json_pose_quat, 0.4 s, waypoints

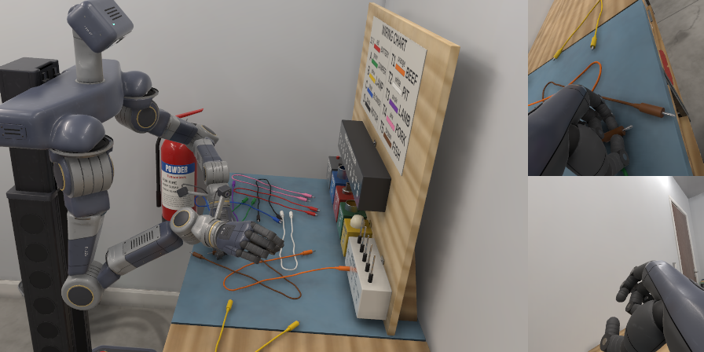R 517 -301 235, 93 -16 -32, 11 -71 69, 11, tips 17 28 106, 18 66 108, 6 43 75, -10 40 66, -22 39 59. L 352 13 -4, 0 0 -100, -33 94 0, 0, tips 19 -36 105, 19 -57 107, 6 -43 66, -10 -40 59, -21 -40 53. Base. Camera 468 -1156 786, 0 91 -41, 100 3 7
{"right": {"position": [0.517, -0.301, 0.235], "rotation": [0.277, 0.770, 0.258, 0.514], "gripper": 0.011, "thumb": [0.017, 0.028, 0.106], "index": [0.018, 0.066, 0.108], "middle": [0.006, 0.043, 0.075], "ring": [-0.010, 0.040, 0.066], "little": [-0.022, 0.039, 0.059]}, "left": {"position": [0.352, 0.013, -0.004], "rotation": [0.000, 0.169, -0.986, 0.001], "gripper": 0.000, "thumb": [0.019, -0.036, 0.105], "index": [0.019, -0.057, 0.107], "middle": [0.006, -0.043, 0.066], "ring": [-0.010, -0.040, 0.059], "little": [-0.021, -0.040, 0.053]}, "base": [0.000, 0.000, 0.000]}

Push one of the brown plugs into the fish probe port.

{"right": {"middle": [0.006, 0.044, 0.075], "little": [-0.021, 0.039, 0.059]}, "left": {"position": [0.356, 0.012, 0.018], "rotation": [0.000, 0.178, -0.984, -0.008], "thumb": [0.020, -0.050, 0.098], "index": [0.022, -0.042, 0.097], "middle": [0.006, -0.045, 0.063], "ring": [-0.011, -0.042, 0.057], "little": [-0.021, -0.041, 0.052]}}
